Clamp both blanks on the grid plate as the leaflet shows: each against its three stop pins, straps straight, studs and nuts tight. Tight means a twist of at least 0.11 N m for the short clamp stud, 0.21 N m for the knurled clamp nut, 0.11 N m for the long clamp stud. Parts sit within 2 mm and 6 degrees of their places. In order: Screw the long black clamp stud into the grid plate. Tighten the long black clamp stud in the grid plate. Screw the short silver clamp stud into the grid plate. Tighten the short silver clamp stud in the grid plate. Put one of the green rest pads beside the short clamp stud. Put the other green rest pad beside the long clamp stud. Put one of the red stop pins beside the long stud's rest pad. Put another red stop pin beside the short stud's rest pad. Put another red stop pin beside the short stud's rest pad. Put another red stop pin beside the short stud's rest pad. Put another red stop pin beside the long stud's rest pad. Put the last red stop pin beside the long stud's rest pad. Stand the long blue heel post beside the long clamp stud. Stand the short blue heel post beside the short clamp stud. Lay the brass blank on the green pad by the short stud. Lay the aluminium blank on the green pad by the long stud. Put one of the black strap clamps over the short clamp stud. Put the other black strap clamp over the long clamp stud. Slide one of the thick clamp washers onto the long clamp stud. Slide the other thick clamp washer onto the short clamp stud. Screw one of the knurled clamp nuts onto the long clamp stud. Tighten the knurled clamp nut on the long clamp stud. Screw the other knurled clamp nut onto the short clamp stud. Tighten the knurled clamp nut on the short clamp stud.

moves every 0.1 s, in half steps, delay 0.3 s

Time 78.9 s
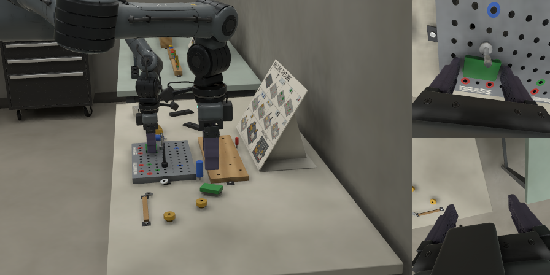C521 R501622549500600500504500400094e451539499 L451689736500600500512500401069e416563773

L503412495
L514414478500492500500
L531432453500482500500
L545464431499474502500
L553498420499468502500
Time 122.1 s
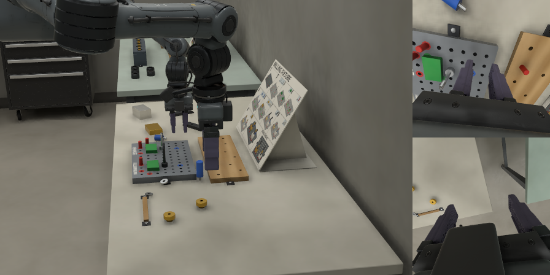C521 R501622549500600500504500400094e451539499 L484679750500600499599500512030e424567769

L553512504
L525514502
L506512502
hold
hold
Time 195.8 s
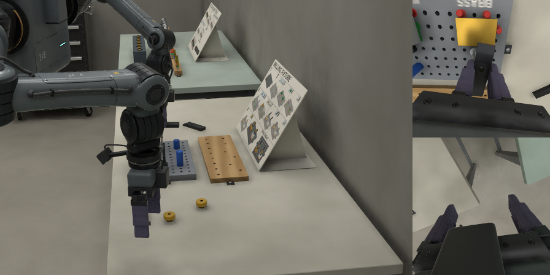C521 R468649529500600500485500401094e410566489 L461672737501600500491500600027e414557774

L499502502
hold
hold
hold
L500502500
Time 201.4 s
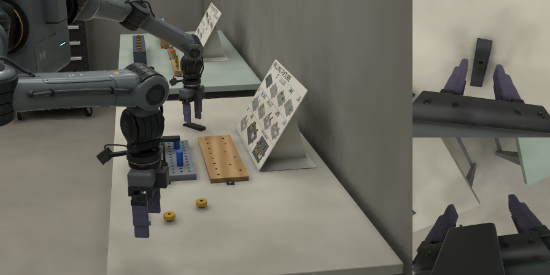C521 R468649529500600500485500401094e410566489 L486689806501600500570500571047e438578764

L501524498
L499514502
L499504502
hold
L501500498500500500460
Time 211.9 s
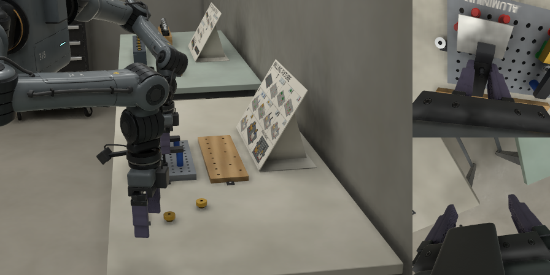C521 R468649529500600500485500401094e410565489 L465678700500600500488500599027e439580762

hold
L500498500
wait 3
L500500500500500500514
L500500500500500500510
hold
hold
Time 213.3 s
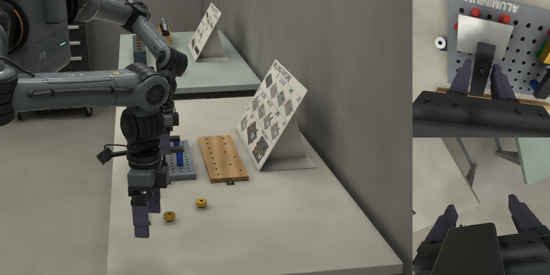C521 R468649529500600500485500401094e410565489 L465678700500600500488500599037e439580762

L499442483506536499500
L499456468510558499500e553492470
L500492460514572497500e577490452
L501520458515578495500e583492440
L500530457514582497500e581490431
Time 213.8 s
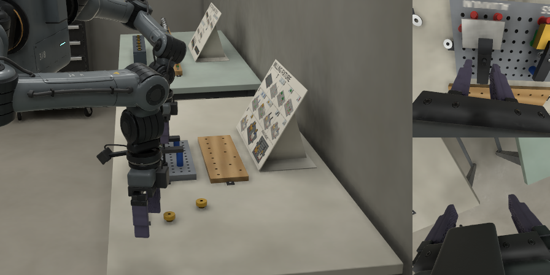C521 R468649529500600500485500401094e410565489 L465666696501600504513496599034e444577760

L500530457516582498500e585482422
L500530457515582495500e582476412
L501532458515582495500e566490414
L501540458514580497500e545512424
L499548461511568498500e523534443
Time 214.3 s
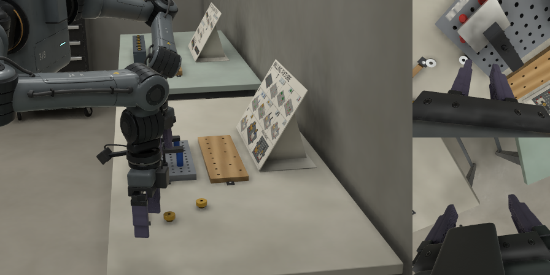C521 R468649529500600500485500401094e410565489 L465674683514598513583481553034e467573740

L498550477508540498500e503544473
L498544492503516499500e492536490
L499530497
L500516500
hold
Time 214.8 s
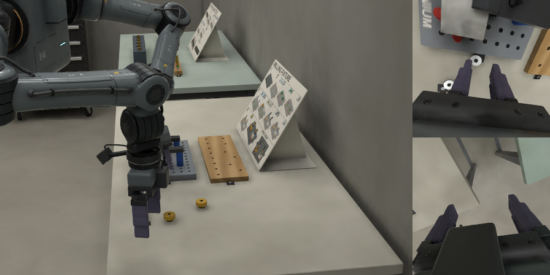C521 R468649529500600500485500401094e410565489 L466686676521597514597477512034e473581727

hold
hold
L500516500
L500530500
L500530500
L500520500
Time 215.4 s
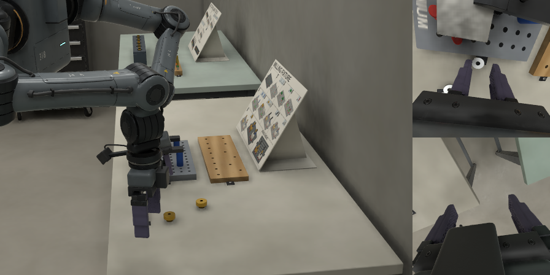C521 R468649529500600500485500401094e410565489 L466689676521597513597477513034e472583727

L500510500
hold
hold
L500500500500500500467
hold
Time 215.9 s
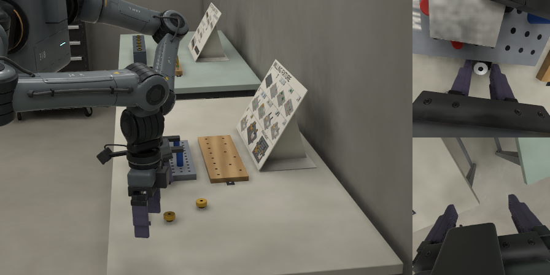C521 R468649529500600500485500401094e410566489 L465694676521597513597477513034e471585727

hold
hold
hold
hold
hold
hold
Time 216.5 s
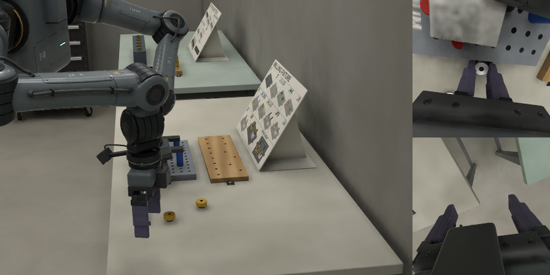C521 R468649529500600500485500401094e410566489 L465694676521597513597477513023e471585727

L500476500
L501448503
L500430514498500503500e503452528
L500422529496502509500
L500428548494502513500
L497438563492502516500
L496450572488502518500
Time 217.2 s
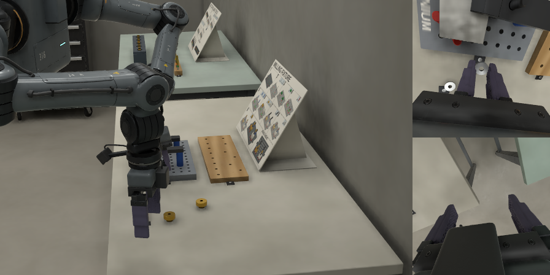C521 R468649529500600500485500401094e410566489 L465679679518598511597480512023e471576734

L496462572487502520500
L496480557489500517500
L499498538493500510500
L501510517
L499512504
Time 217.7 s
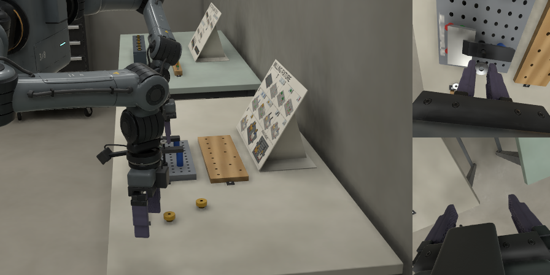C521 R468649529500600500485500401094e410566489 L464667698501600501599499512023e449564760

L500508500
hold
hold
L500500500
L500504500
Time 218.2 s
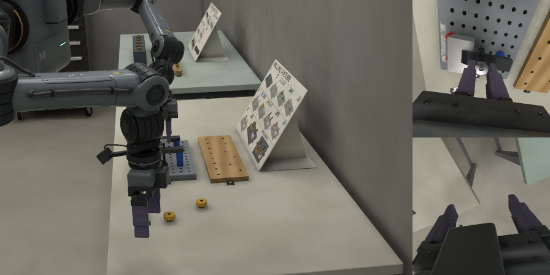C521 R468649529500600500485500401094e410566489 L465669699500600500599500512023e447564761

L500508500
L500510500
L498510499
L498510499
L500510500
L502510501
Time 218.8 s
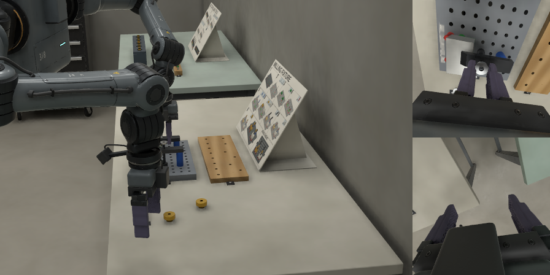C521 R468649529500600500485500401094e410566489 L464671699500600500599500512023e448565761

L502510501
L500510500
L500510500
L500510500e507496497
L500510500e505500496
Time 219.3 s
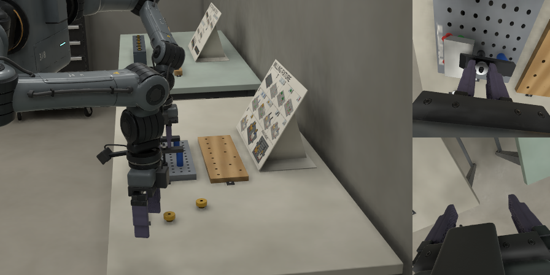C521 R468649529500600500485500401094e410566489 L464674699500600500599500512023e448566760

Le500504500
hold
L500506500
hold
L500500500
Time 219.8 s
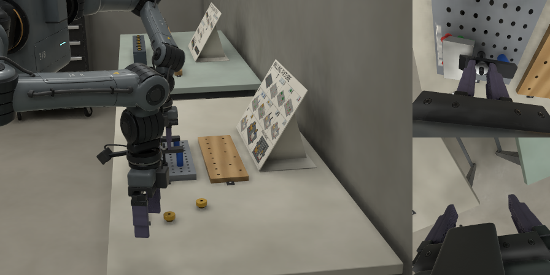C521 R468649529500600500485500401094e410566489 L464675699500600500599500512023e449566760

hold
hold
hold
L500500500500500500515
L500500500500500500511
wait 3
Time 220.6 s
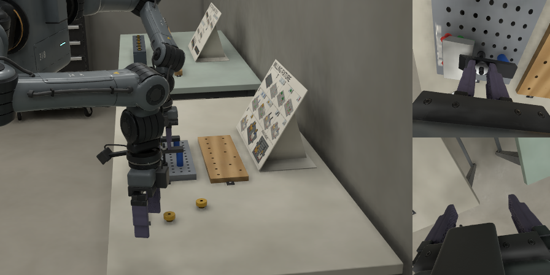C521 R468649529500600500485500401094e410565489 L464675699500600500599500512023e449566760

hold
hold
L499480497
L499456494500502500500
L494456470497516501500
L486474438493532503500
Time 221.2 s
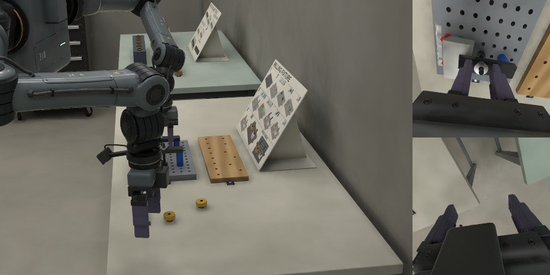C521 R468649529500600500485500401094e410565489 L464675699500600500599500512034e448566760

L483506417491542503500
L482536411491546503500e565526442
L479550412491546503500e564534432
L479552412491544503500e555542431
L478552414491544503500e547546428
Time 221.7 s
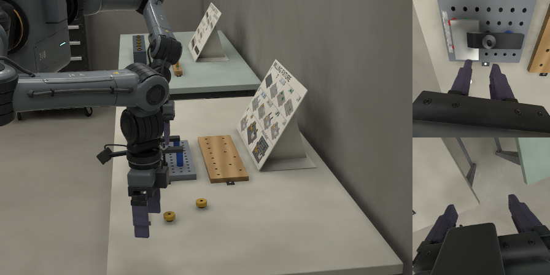C521 R468649529500600500485500401094e410566489 L461669684498600495599501486034e458567751

L478552416489544502500e540542428
L482548436492534502500e526538443
L490542460494520501500e512532460
L495526482497508501500
L498510496
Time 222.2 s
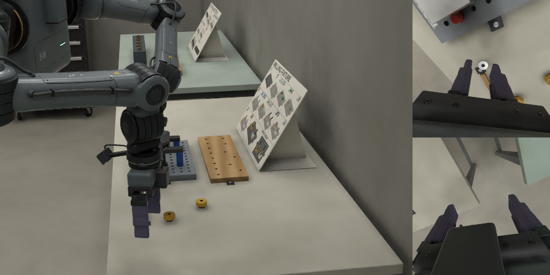C521 R468649529500600500485500401094e410566489 L455685660491599488583501445034e471579732

hold
L502500501
hold
L502512501
L502528501
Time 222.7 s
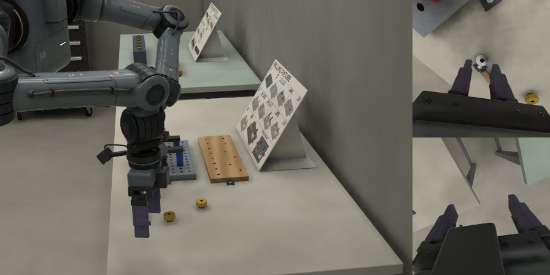C521 R468649529500600500485500401094e410565489 L454689657490599487581500442034e471582729

L498530499
L498522499
L500512500
L502504501
hold
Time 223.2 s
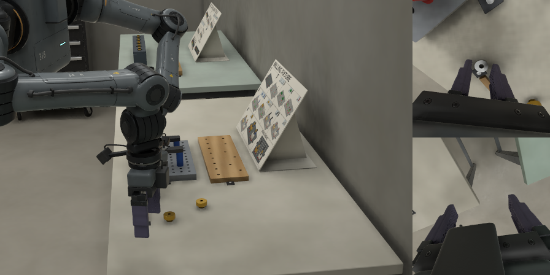C521 R468649529500600500485500401094e410565489 L454695657490599487581501442034e471585728

L500500500500500500467
hold
L500500500
hold
hold
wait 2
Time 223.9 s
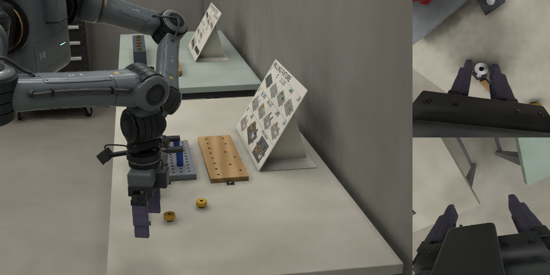C521 R468649529500600500485500401094e410565489 L455695657490599487581501442023e470585728

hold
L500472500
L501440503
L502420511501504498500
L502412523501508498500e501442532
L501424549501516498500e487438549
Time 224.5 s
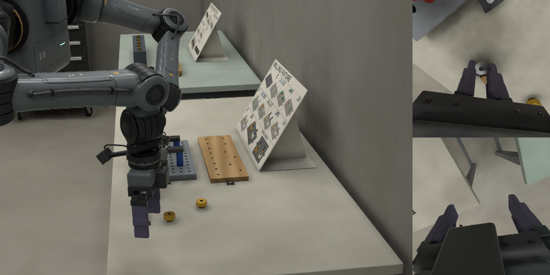C521 R468649529500600500485500401094e410565489 L455689657491599487581500442023e471582730

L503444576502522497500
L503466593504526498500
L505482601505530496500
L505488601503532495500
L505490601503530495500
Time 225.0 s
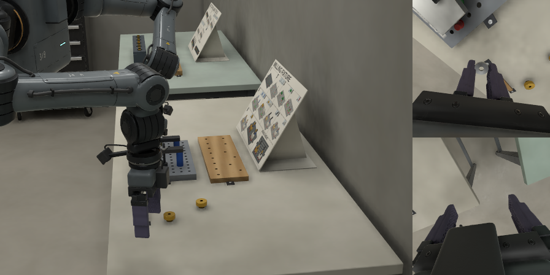C521 R468649529500600500485500401094e410566489 L456670676492599491568499427023e464567746

L507490603503530495500
L507490603503532495500
L505490601503530495500
L508490601503530495500
L508490601504532493500
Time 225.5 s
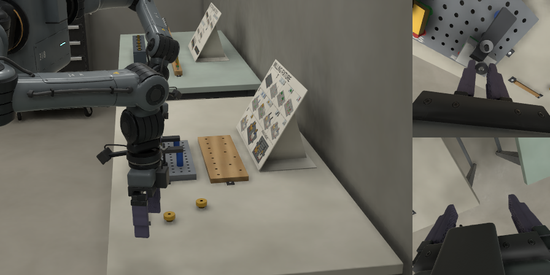C521 R468649529500600500485500401094e410565489 L457667702494600495546498411023e440562766

L506492600503530495500
L505504594503528495500
L506516583503526495500
L504530553502516497500
L502538523501508498500
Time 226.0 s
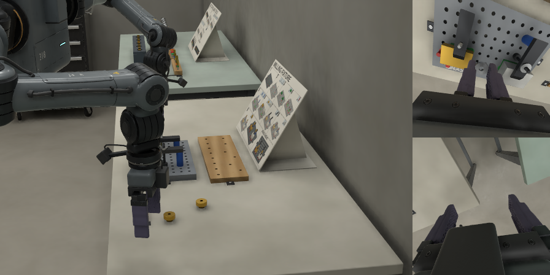C521 R468649529500600500485500401094e410565489 L459666732499600499517499401023e414559774

L501532506
L500518500
L500508500
hold
hold
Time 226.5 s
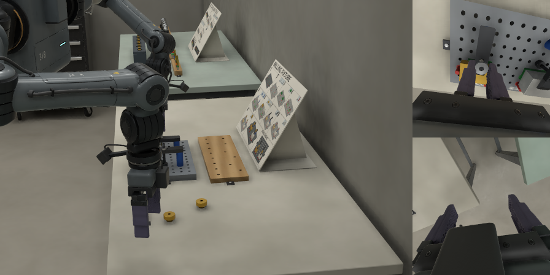C521 R468649529500600500485500401094e410565489 L460673737500600500511500401023e414560774

hold
L501504498
L501508498
L500510500
L500510500
L500510500
L500510500
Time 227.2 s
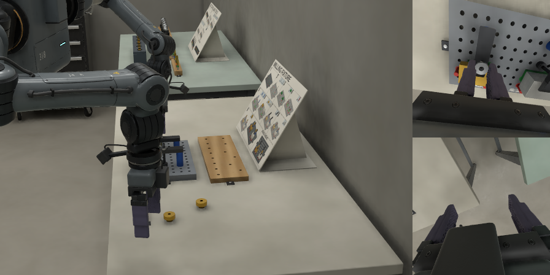C521 R468649529500600500485500401094e410566489 L460675737500600500511500401023e415560774

L500510500
L500510500
L500510500
L500510500
L500510500
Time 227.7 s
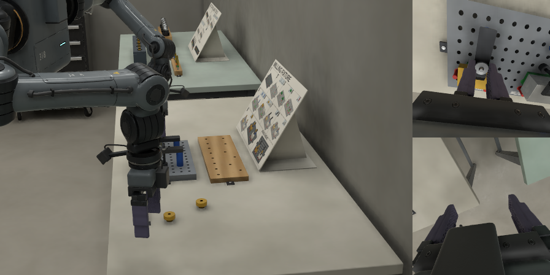C521 R468649529500600500485500401094e410566489 L460678737500600500511500401023e417560774

L500508500
L500506500
hold
hold
L500500500
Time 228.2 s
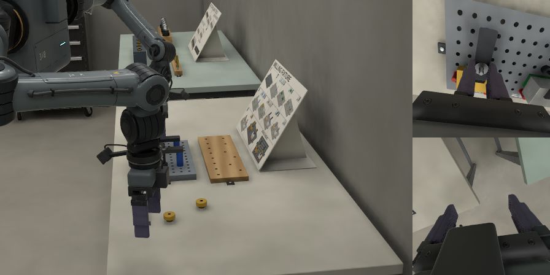C521 R468649529500600500485500401094e410565489 L460680736500600500511500401023e418561774

hold
hold
hold
L500500500500500500515
L500500500500500500510
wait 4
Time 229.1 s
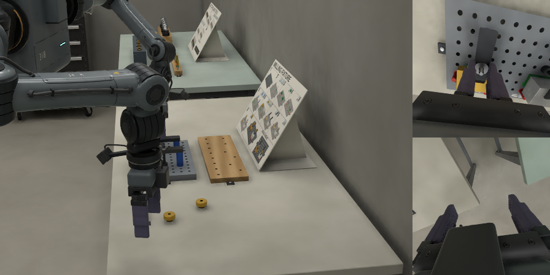C521 R468649529500600500485500401094e410566489 L460680737500600500511500401025e418561774

L499490497
L502464494500498500500
L508446481500494500517
L520450448500488500500
L530468414500482500500
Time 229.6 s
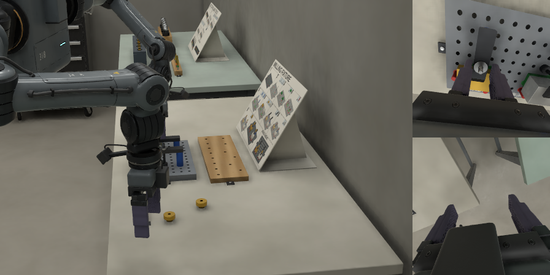C521 R468649529500600500485500401094e410565489 L460676736500600500512500401033e416560774

L538486398500478500500
L536498397502476501500
L535502396502476501500e615512449
L535502396500476500500e610508438
L536500397500476500500e603508431
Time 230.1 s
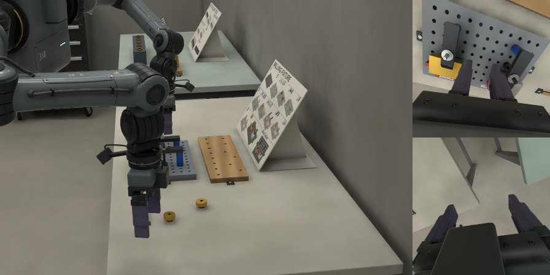C521 R468649529500600500485500401094e410566489 L468669714500600500529500404033e434562768

L536502397500476500500
L538502395500476500500
L536502397500476500500
L536500397498476499500
L536500397498476499500e559514407
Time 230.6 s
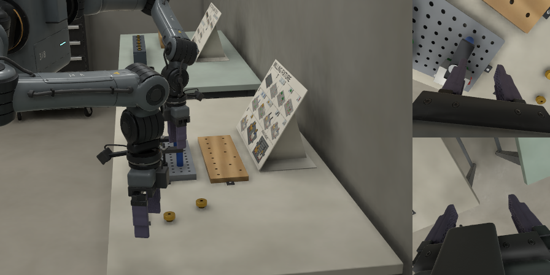C521 R468649529500600500485500401094e410565489 L478669685500600501550501413050e462566748

L535502396500476500500e554510404
L535502396500478500500e545512403
L535506399500478500500e535516403
L534520405500478500500e525522407
L529548419500482500500e514536413
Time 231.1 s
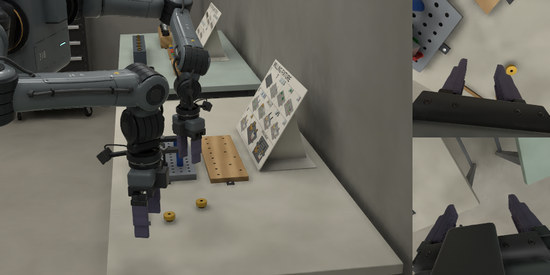C521 R468649529500600500485500401094e410565489 L488669656500600500568500427050e478570722

L520570441498486499500e503544430
L510570471
L504554493
L502534501501500498500
L501516503
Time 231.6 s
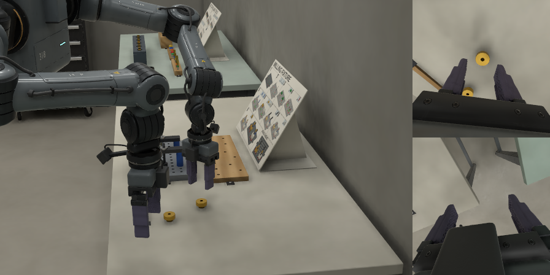C521 R468649528500600500485500401094e410565489 L494683637500600500579500438050e481579700

L500506500
hold
hold
hold
L500514500
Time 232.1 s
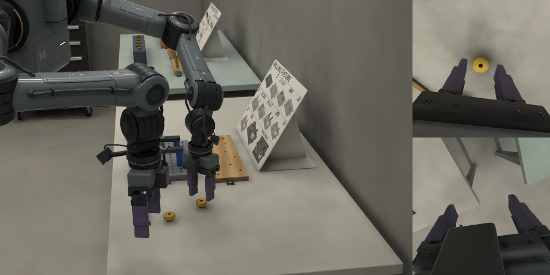C521 R468649529500600500485500401094e410565489 L494688637500600501579500438050e481582699

L500528500
L498530499
L498524499
L500514500
hold
hold
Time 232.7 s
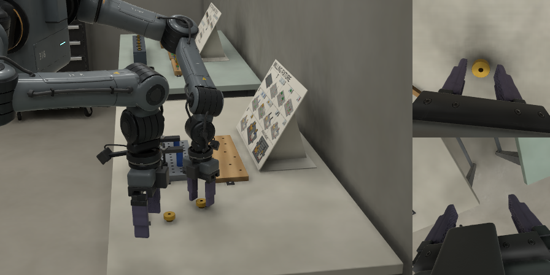C521 R468649529500600500485500401094e410565489 L494693637500600500579500438050e480585697

L500500500499500502460
L500500500499500502460
L502500501500500500460
L500500500
L500500500500500500466
